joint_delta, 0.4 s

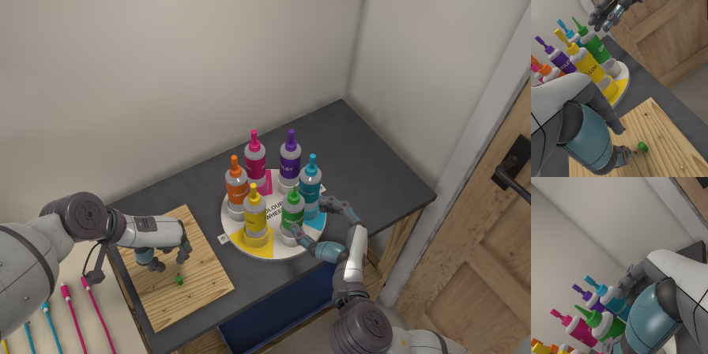R joints 23 16 -50 126 -56 -70 142, 579 46 962, 83 51 -20, 53 -85 0, 63, tips 21 16 153, 34 99 154, 9 99 154. L joints 108 75 -110 107 117 -45 -61, 573 349 893, -2 -1 -100, -26 97 0, 10, tips 22 -37 154, 24 -79 155, 9 -55 93. Torso joints 493. Base. Camera 129 215 1757, 58 -10 -81, -18 -98 -1

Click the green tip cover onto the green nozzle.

R499500500499499500501501t500500500m500501500 L493501500496500500491501t500500500i500499500m500500500 B500500500
